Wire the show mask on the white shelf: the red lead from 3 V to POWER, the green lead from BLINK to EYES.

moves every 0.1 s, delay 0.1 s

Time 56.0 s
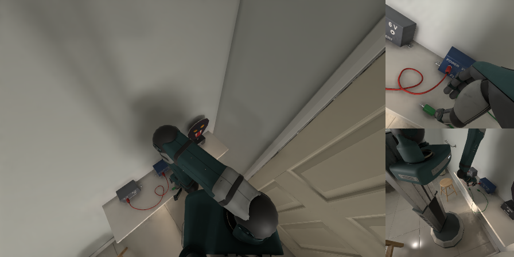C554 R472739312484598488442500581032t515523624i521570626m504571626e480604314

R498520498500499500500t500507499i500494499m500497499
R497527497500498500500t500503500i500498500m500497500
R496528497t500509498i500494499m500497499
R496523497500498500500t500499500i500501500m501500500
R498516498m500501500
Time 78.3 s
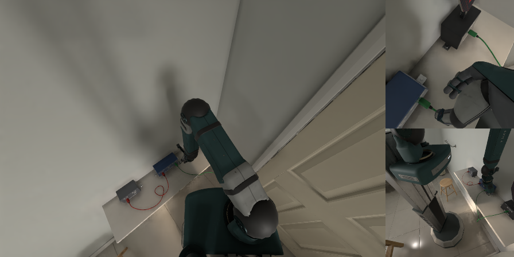C554 R485732347440578484560557556032t515523624i521570625m505570625e505587330

R526472476499504500500
R521477481499503500500
R515484486500502500500
R508492493
R502497498
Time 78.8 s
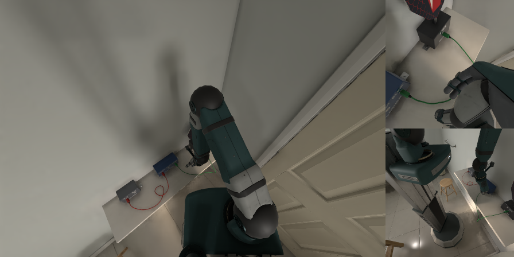C554 R498718336439578488563557552032t515523624i521570625m504570625e512573327

hold
hold
hold
hold
hold
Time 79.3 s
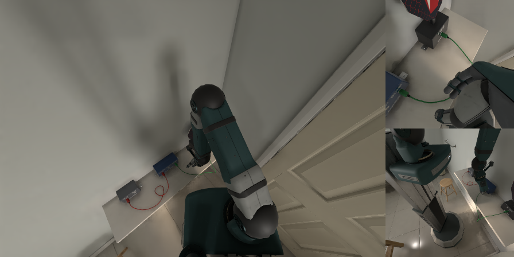C554 R499717336439578488563557552032t515523624i521570625m504570625e513573326

hold
hold
hold
hold
hold
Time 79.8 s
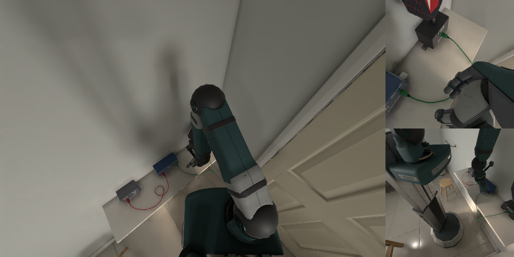C554 R499718336439578488563557552032t515523624i521570625m504570625e513573326

done
